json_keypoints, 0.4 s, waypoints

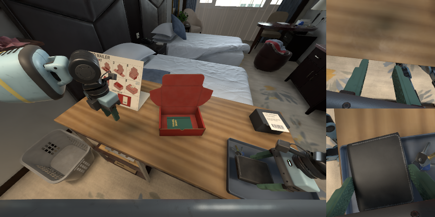R 290 -347 83, 11 38 -92, 96 -29 -1, 88. L 471 210 181, 0 0 -100, -48 -88 0, 40. Base. Head 0 47. Camera 185 0 528, 68 0 -73, 0 -100 0
{"right": {"points": [277.3, -392.4, 193.2, 238.1, -330.9, 83.6, 341.7, -362.3, 82.4]}, "left": {"points": [471.1, 211.0, 301.0, 457.1, 184.0, 181.1, 485.8, 237.0, 180.9]}, "base": [0.0, 0.0, 0.000], "head": [0.000, 0.819]}

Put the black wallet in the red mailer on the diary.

{"right": {"points": [424.4, -339.3, 215.7, 378.9, -284.8, 106.1, 481.0, -298.4, 105.4]}, "left": {"points": [472.0, 210.8, 300.6, 457.9, 183.8, 180.7, 486.6, 236.8, 180.5]}, "base": [-0.1, 0.0, 0.000]}
